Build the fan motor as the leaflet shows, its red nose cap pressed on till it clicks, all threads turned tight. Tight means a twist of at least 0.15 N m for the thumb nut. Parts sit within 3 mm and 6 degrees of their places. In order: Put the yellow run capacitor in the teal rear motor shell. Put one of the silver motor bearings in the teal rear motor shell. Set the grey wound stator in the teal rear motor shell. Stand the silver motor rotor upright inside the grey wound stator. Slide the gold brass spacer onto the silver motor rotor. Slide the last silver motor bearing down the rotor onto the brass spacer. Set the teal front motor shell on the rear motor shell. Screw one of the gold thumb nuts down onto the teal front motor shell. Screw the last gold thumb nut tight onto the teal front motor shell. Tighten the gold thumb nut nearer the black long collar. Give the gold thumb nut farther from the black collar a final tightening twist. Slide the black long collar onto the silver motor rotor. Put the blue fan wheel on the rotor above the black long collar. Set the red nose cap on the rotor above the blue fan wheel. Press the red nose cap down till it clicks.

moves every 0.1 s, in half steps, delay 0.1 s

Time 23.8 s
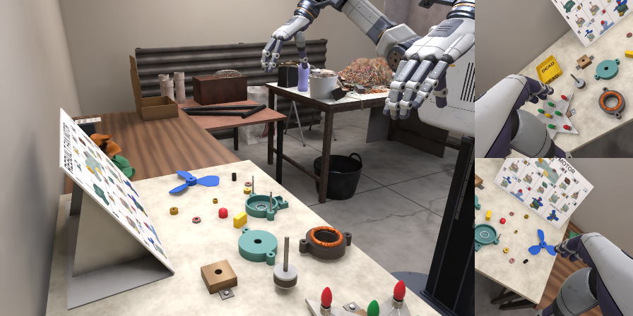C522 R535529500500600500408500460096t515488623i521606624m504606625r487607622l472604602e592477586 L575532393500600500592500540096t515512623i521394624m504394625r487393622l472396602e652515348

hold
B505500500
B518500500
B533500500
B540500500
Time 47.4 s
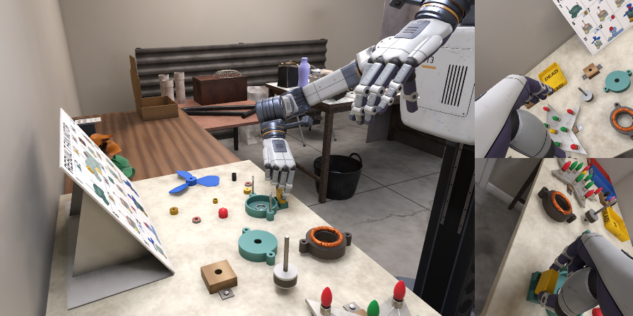C522 R527602448493600493519495402018t516523624i515568626m506545562r489543556l478542551e549567551 L559531386500600500592500540096t515512623i521394624m504394625r487393622l472396602e636516341

R500506500
R500504500
R497502503
hold
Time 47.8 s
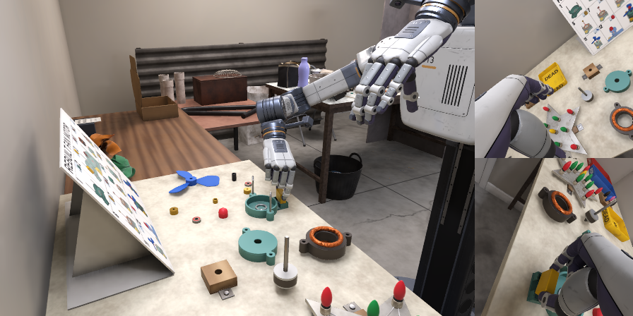C522 R527602448493600494519495402018t515523624i515568626m506545562r489543556l478542551e549567551 L559531386500600500592500540096t515512623i521394624m504394625r487393622l472396602e636516341

R498504501
hold
R500506500
hold
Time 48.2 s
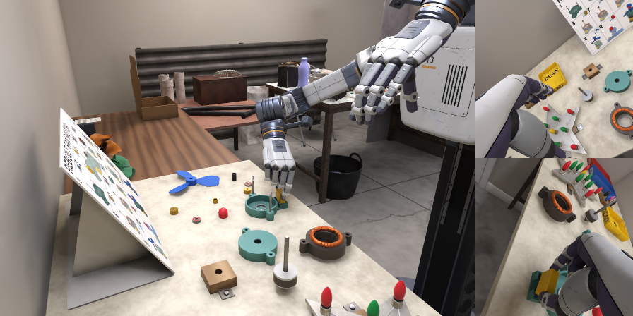C522 R527602449493600494519495402018t515523624i515568626m506545562r489543556l478542551e549567551 L559532386500600500592500540096t515512623i521394624m504394625r487393622l472396602e636516341

hold
R498504501
hold
hold
hold
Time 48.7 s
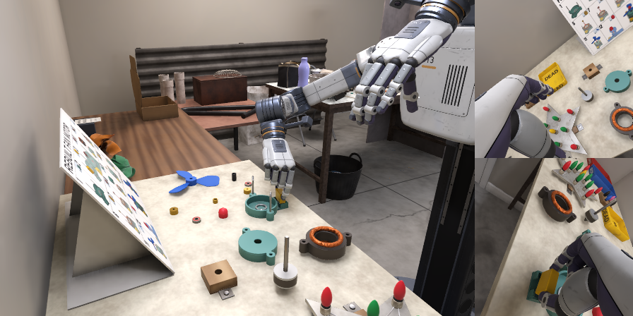C522 R526602449493600494519495402018t515523624i515568626m506545562r489543556l478542551e549567551 L559532386500600500592500540096t515512623i521394624m504394625r487393622l472396602e636516341

R498506501
hold
R498504504
R500504506
R500502506
R501500504
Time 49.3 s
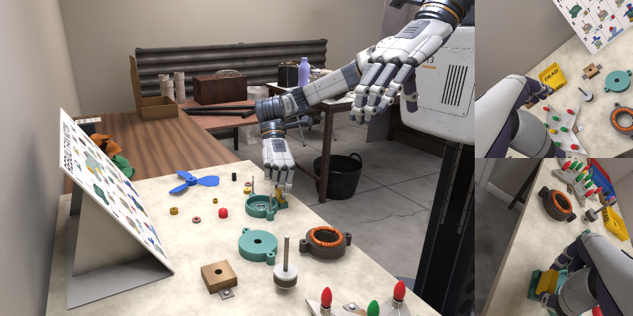C522 R526602449493600493519495402018t515523624i515568626m506545562r489543556l478542551e549567551 L559532386500600500592500540096t515512623i521394624m504394625r487393622l472396602e636516341

hold
hold
R503498500
R504500502
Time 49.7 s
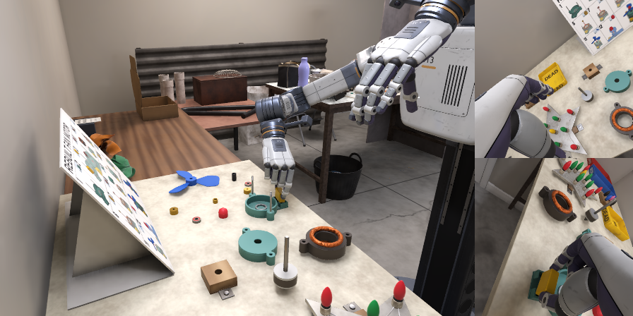C522 R527601450493600494519495402018t515523624i515567626m506545562r489543556l478542551e549567552 L559532386500600500592500540096t515512623i521394624m504394625r487393622l472396602e636516341

R503504500
R500506500
R500506500
R500506500t504529491i505470488
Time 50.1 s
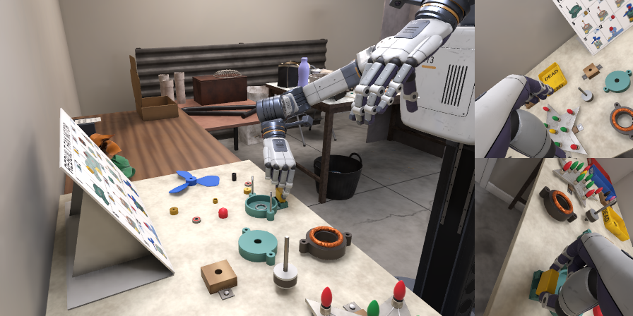C522 R527602450493600493519495402018t514523624i515568626m506545562r489543556l478542551e549567552 L559531386500600500592500540096t515512623i521394624m504394625r487393622l472396602e636516341

R500506497
R502504499
R504502502
hold
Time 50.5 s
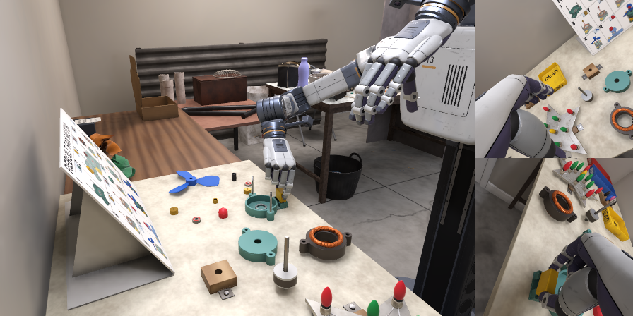C522 R527602450493600494519495402018t514523624i517567626m506545562r489543556l478542551e549567552 L559532386500600500592500540096t515512623i521394624m504394625r487393622l472396602e636516341

R504500499
hold
R502500499t505529491
R502498499
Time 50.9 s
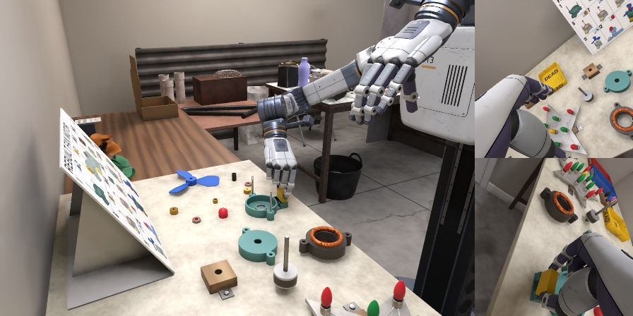C522 R528602450493600494519495402018t515523624i517567626m506545562r489543556l478542551e549567552 L559532386500600500592500540096t515512623i521394624m504394625r487393622l472396602e636516341

R502500499
R500502497
R500506497
R500506500
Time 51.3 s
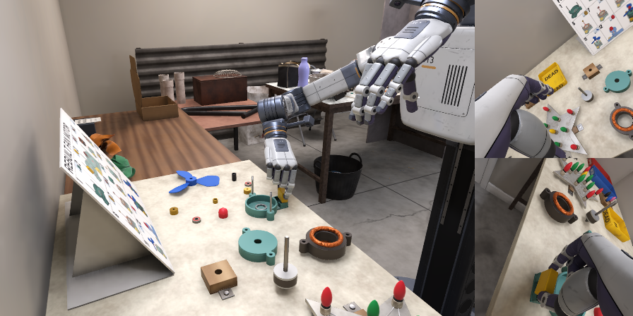C522 R528602449493600494519495402018t516523624i517567626m506545562r489543556l478542551e549567552 L559532386500600500592500540096t515512623i521394624m504394625r487393622l472396602e636516341

hold
hold
R500504500
R500502497
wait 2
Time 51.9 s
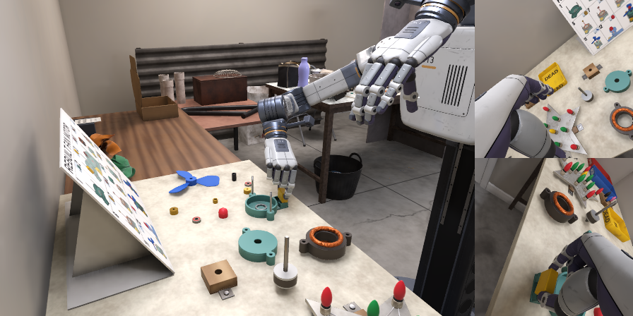C522 R528602449493600494519495402018t516523624i517567626m506545562r489543556l478542551e549567552 L559532386500600500592500540096t515512623i521394624m504394625r487393622l472396602e636516341

R499500498
R500500497
R500498497
R497498497
R497502497
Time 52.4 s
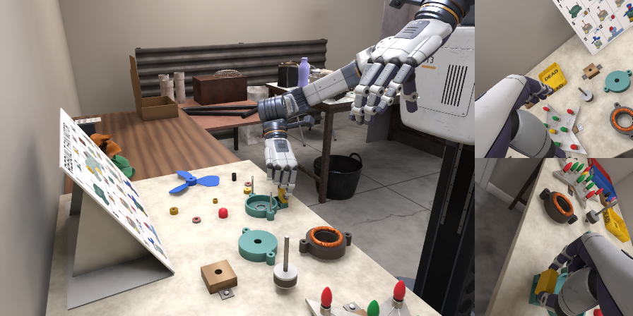C522 R528602449493600494519495402018t516523624i517567626m506545562r489543556l478542551e549567551 L559532386500600500592500540096t515512623i521394624m504394625r487393622l472396602e636516341

R499504498
R500506500
R501508502
R500508503
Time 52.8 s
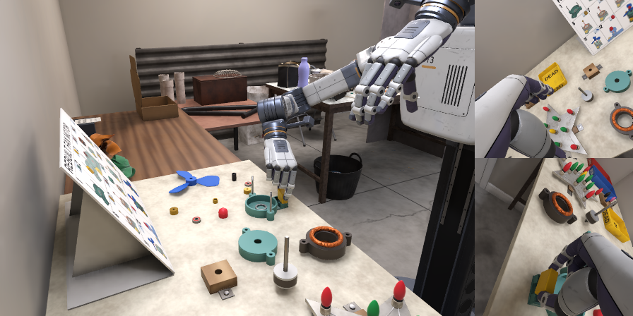C522 R528602448493600493519495402018t516523624i517567626m506545562r489543556l478542551e549567551 L559531386500600500592500540096t515512623i521394624m504394625r487393622l472396602e636515341

R500506503t505529491i503471488
R500504503
R497502503
Rt507529491i493470487
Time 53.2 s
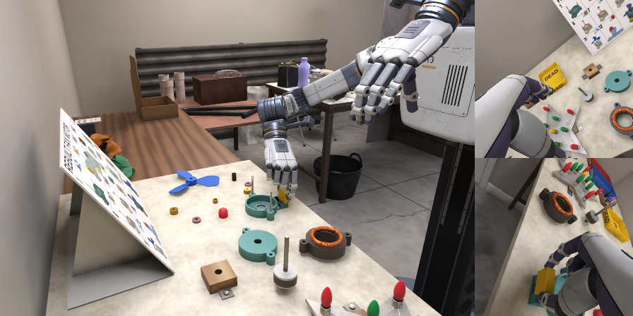C522 R528602448493600493519495402017t515523624i527566626m506545562r489543556l478542551e549567551 L559532386500600500592500540096t515512623i521394624m504394625r487393622l472396602e636516341

R497500500t510530490i491470486
R496500498t511530491
R499504498i501472489
Rt503530491
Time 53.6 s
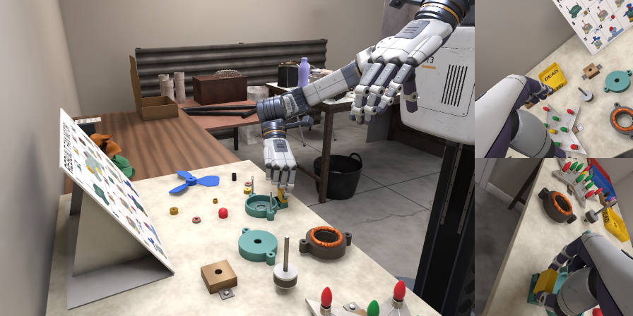C522 R527601448493600493519495402018t521522625i517566625m506545562r489543556l478542551e549567551 L559532386500600500592500540096t515512623i521394624m504394625r487393622l472396602e636516341

Rt500530491i504473490
hold
R500504500t499530491
R500502500
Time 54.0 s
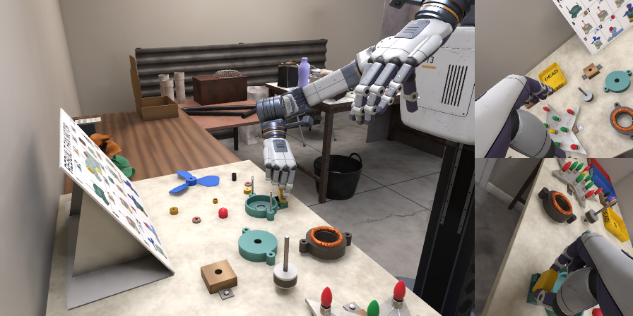C522 R527602448493600494519495402018t522523625i515567625m506545562r489543556l478542551e549567551 L559531386500600500592500540096t515512623i521394624m504394625r487393622l472396602e636516341

R497502500t498529490i505472489
R497500503
hold
R498500501t497529491
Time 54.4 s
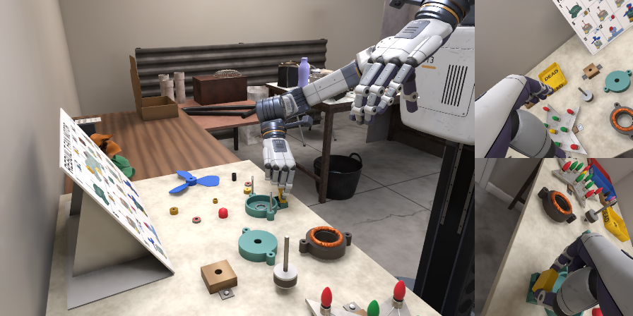C522 R527601449493600494519495402018t522523624i515567625m506545562r489543556l478542551e549567551 L559532386500600500592500540096t515512623i521394624m504394625r487393622l472396602e636516341

R498498501
R497498503
R498502501
R500504500
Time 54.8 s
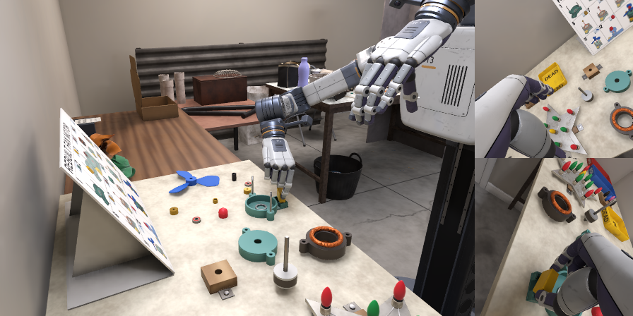C522 R526601449493600494519495402018t520523625i515567625m506545562r489543556l478542551e549567551 L559532386500600500592500540096t515512623i521394624m504394625r487393622l472396602e636516341

R500506500t498529491i505471489
R500506500
R501506502
R501506502
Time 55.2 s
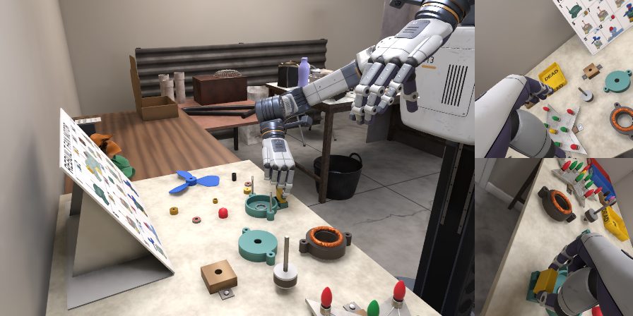C522 R526602449493600493519495402018t517523625i518567626m506545562r489543556l478542551e549567551 L559531386500600500592500540096t515512623i521394624m504394625r487393622l472396602e636515341

R500506500
Rt503529491i501470488
hold
hold
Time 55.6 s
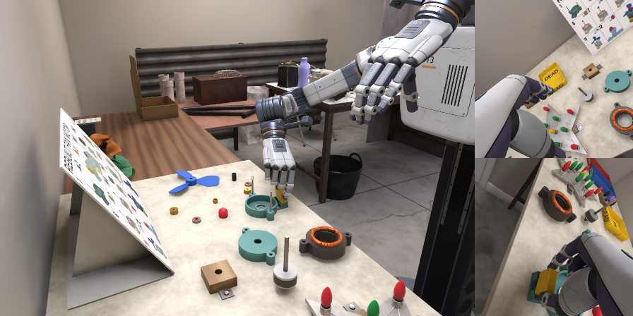C522 R526602449493600493519495402017t514523624i523567626m506545562r489543556l478542551e549567551 L559532386500600500592500540096t515512623i521394624m504394625r487393622l472396602e636516341

R497498503500494500500t508529490i495470487
R497496505500490497500t511529491
R497498505
R498500501500498500500t509530490i501471488
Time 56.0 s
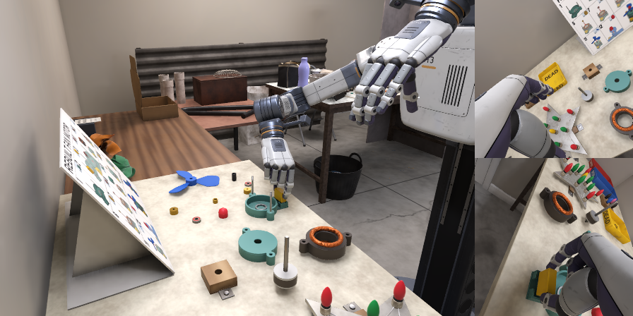C522 R526601449494600493522495403018t514523624i519567626m506545562r489543556l478542551e549567551 L559532386500600500592500540096t515512623i521394624m504394625r487393622l472396602e636516341

Rt504530490i503472489
hold
R500500500500498500500i495470487
R500500500501492502500t504531490i498471488
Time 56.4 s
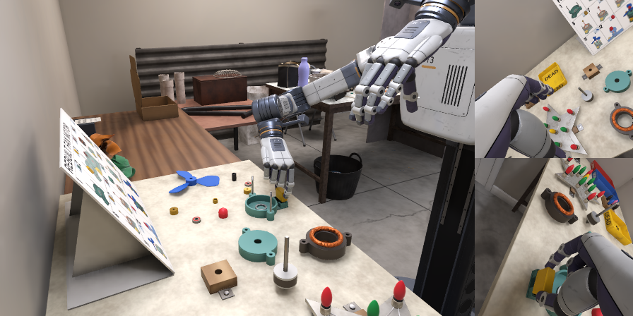C522 R526601450494600493523495403018t518522625i522567626m506545562r489543556l478542551e549567551 L559532386500600500592500540096t515512623i521394624m504394625r487393622l472396602e636516341

R499498498503486503500
R500498497503482503500
R500498497501484502500t503530490i494470486
R500500497500490503500t507530490i491469486
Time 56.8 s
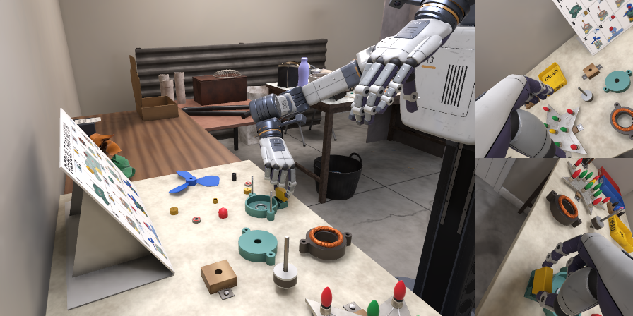C522 R526601449493600494532496405017t517523625i530565626m506545562r489543556l478542551e548566549 L559532386500600500592500540096t515512623i521394624m504394625r487393622l472396602e636516341

Rt510530490i495469486
Rt506530490i502472489
Rt500530490i504474490
Rt495528492i502476491
